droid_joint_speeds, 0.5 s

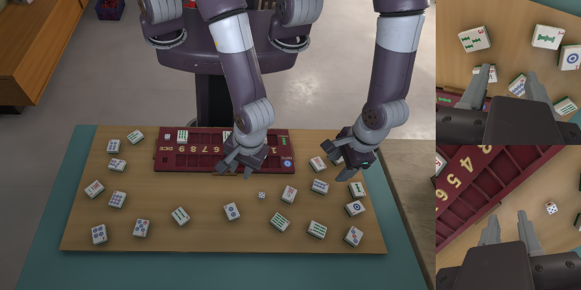R joints -30 41 15 84 -1 40 -119, 456 38 80, 0 -1 -100, 50 86 -1, 29. L joints 17 33 17 99 2 31 76, 441 300 78, 0 -2 -100, 100 8 0, 54. Torso joints 646. Base. Camera 800 -38 710, -56 2 -83, -1 100 3

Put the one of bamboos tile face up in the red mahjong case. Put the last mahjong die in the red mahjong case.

[-0.09, 0.48, -0.23, -0.62, 0.00, 0.37, -0.56, 0.69, 0.20, 0.34, -0.14, -0.46, 0.00, 0.26, -0.16, 0.43, 0.000, 0.000, 0.000, 0.000]
